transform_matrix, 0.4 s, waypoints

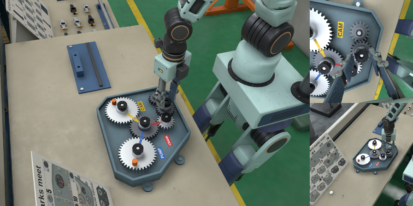R 299 -31 101, 0 0 -100, -91 -41 0, 40. Base. Camera 605 551 828, -27 -60 -75, -94 34 7
matrix: 0.412 -0.911 0.002 0.299 -0.911 -0.412 0.001 -0.031 0.000 -0.002 -1.000 0.101; gripper: 0.040
base: 0.000 0.000 0.000

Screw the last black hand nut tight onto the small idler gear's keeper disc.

gripper: 0.018
